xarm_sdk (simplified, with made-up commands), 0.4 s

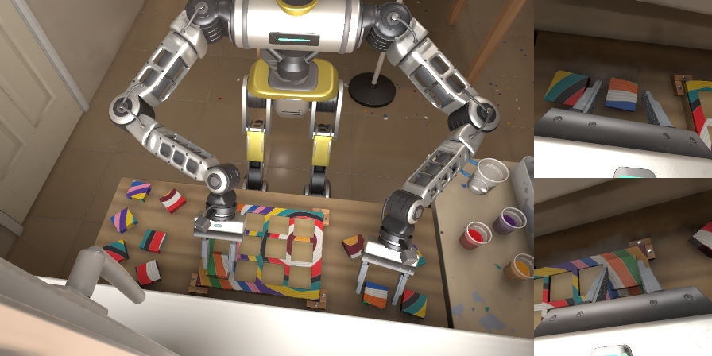R 575 -138 839, 67 -3 -74, -3 -100 0, 49. L 604 227 824, 69 -16 -70, -22 -98 1, 70. Base. Camera 842 13 1643, -54 -6 -84, -10 100 -2
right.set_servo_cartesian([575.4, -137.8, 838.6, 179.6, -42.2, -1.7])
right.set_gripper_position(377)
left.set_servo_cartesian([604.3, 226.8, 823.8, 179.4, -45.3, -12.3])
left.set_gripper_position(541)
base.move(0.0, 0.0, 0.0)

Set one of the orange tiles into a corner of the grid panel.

right.set_servo_cartesian([575.5, -137.7, 836.7, 179.7, -42.1, -1.8])
right.set_gripper_position(462)
left.set_servo_cartesian([604.4, 226.2, 822.7, 179.4, -45.3, -12.2])
left.set_gripper_position(232)
base.move(-0.2, 0.0, 0.0)
